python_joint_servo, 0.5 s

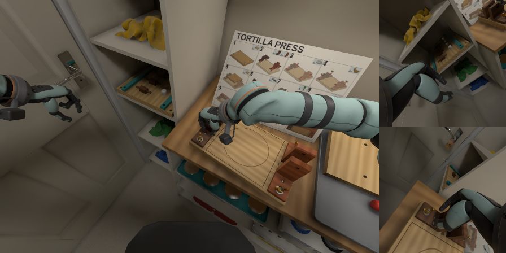R joints 73 55 -62 126 80 -79 68, 434 -50 101, 0 -1 -100, 72 70 0, 13, tips 11 21 104, 12 56 105, 5 37 63. L joints 76 111 -68 128 106 -51 34, 432 337 177, 0 0 -100, -93 36 0, 12, tips 12 -22 104, 13 -57 106, 6 -36 62. Torso joints 231. Base. Camera 147 3 497, 60 1 -80, 1 -100 0
right.servo_j([1.281, 0.952, -1.081, 2.202, 1.389, -1.380, 1.179])
right.gripper.move(0.013)
right.move_thumb(0.011, 0.021, 0.104)
right.move_index(0.012, 0.056, 0.105)
right.move_middle(0.005, 0.037, 0.063)
left.servo_j([1.325, 1.940, -1.190, 2.232, 1.848, -0.886, 0.590])
left.gripper.move(0.012)
left.move_thumb(0.012, -0.022, 0.104)
left.move_index(0.013, -0.057, 0.106)
left.move_middle(0.006, -0.036, 0.062)
torso.move(0.231)
base.move(0.000, 0.000, 0.000)

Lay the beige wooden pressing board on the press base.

right.servo_j([1.293, 1.380, -0.924, 2.320, 1.669, -1.327, 1.117])
right.move_thumb(0.013, 0.022, 0.104)
right.move_index(0.013, 0.057, 0.105)
left.move_thumb(0.012, -0.021, 0.104)
left.move_index(0.013, -0.058, 0.106)
left.move_middle(0.006, -0.037, 0.062)
